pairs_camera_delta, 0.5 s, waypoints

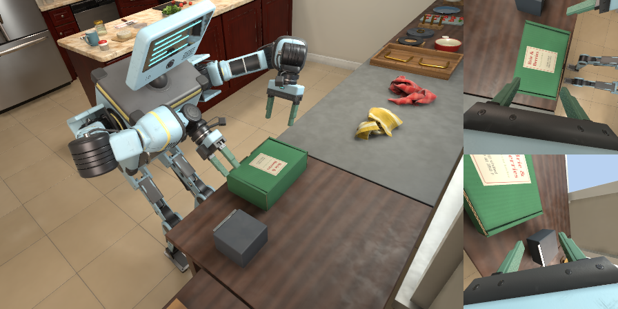R -5 45 958, 64 76 0, 43 -36 -83, 70. L 162 -123 1037, -14 92 38, -76 -34 56, 80. Base. Camera 803, -10 -77 -64

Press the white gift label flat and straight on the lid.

done
